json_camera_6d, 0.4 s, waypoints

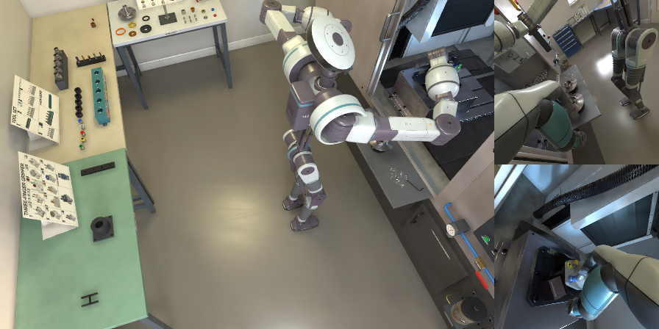R 1094 -523 2041, 50 55 67, 28 -83 48, 29, tips 21 24 153, 22 92 154, 9 54 92. L 605 -598 2245, 7 52 85, -34 -79 51, 19, tips 22 -31 153, 23 -85 155, 9 -55 93. Base. Camera 1805, -5 -53 -84
{"right": {"position": [1.094, -0.523, 2.041], "rotation": [-0.821, 0.052, 0.568, 0.281, -0.830, 0.482], "gripper": 0.029, "thumb": [0.021, 0.024, 0.153], "index": [0.022, 0.092, 0.154], "middle": [0.009, 0.054, 0.092]}, "left": {"position": [0.605, -0.598, 2.245], "rotation": [-0.939, 0.322, -0.122, -0.338, -0.791, 0.511], "gripper": 0.019, "thumb": [0.022, -0.031, 0.153], "index": [0.023, -0.085, 0.155], "middle": [0.009, -0.055, 0.093]}, "base": [0.000, 0.000, 0.000]}

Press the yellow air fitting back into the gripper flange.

{"right": {"position": [1.094, -0.526, 2.037], "rotation": [-0.823, 0.058, 0.565, 0.280, -0.824, 0.492], "gripper": 0.030, "thumb": [0.021, 0.023, 0.153], "index": [0.021, 0.094, 0.155], "middle": [0.009, 0.055, 0.093]}, "left": {"position": [0.605, -0.598, 2.244], "rotation": [-0.939, 0.322, -0.121, -0.338, -0.791, 0.511], "gripper": 0.019, "thumb": [0.022, -0.031, 0.153], "index": [0.022, -0.085, 0.154], "middle": [0.009, -0.055, 0.093]}, "base": [0.000, 0.000, 0.000]}
